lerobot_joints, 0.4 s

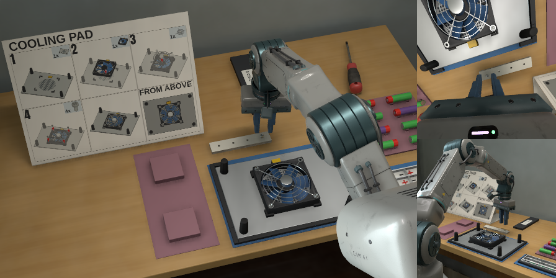R joints -40 50 -21 70 18 62 12, 620 298 61, 0 -1 -100, -9 100 -1, 20. Torso joints 453. Base. Camera -353 355 1181, 64 5 -77, 7 -100 -1
{"j1.pos": -39.6, "j2.pos": 50.4, "j3.pos": -20.7, "j4.pos": 70.5, "j5.pos": 17.6, "j6.pos": 62.2, "j7.pos": 12.4, "grip.pos": 19, "t1.pos": 453.2, "forward.pos": 0.0, "left.pos": 0.0, "turn_left.pos": 0.0}

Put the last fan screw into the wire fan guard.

{"j1.pos": -36.9, "j2.pos": 54.3, "j3.pos": -17.0, "j4.pos": 68.1, "j5.pos": 15.6, "j6.pos": 59.9, "j7.pos": 0.9, "grip.pos": 19, "t1.pos": 453.2, "forward.pos": 0.0, "left.pos": 0.1, "turn_left.pos": 0.0}
